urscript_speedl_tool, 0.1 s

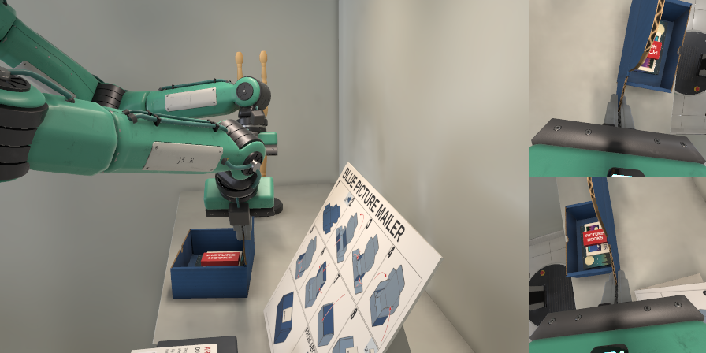R -49 355 989, 1 83 56, 100 0 -2, 2. L -38 354 1267, -2 95 -31, -100 -1 3, 2. Base. Camera 1266, -1 25 97, 100 3 0

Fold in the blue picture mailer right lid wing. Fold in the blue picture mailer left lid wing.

speedl(in_tool([0.001, -0.036, 0.001, -0.37, 0.03, 0.70]), a=5) # right
rq_move(255) # right
speedl(in_tool([0.009, 0.030, 0.003, 0.25, 0.01, -0.75]), a=5) # left
rq_move(255) # left
set_base([0.000, 0.000, 0.00])
